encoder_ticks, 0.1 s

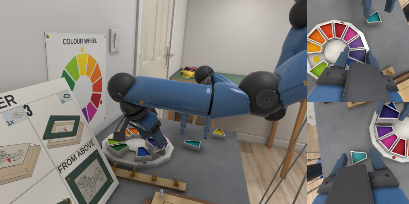R joints -4 1 118 33 -102 -58, 453 -70 859, 16 55 -82, 96 -28 0, 70. L joints -11 48 44 30 -110 -118, 592 5 863, -41 -40 -82, -70 71 0, 55. Torso joints 624. Base. Camera 606 625 1182, -1 -95 -30, -100 -2 7
2003,2054,3386,2425,884,1387,70,1919,2596,2545,2392,794,706,55,624,0,0,2048

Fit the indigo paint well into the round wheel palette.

2003,2052,3381,2425,890,1383,70,1918,2596,2539,2391,800,704,44,623,0,0,2048
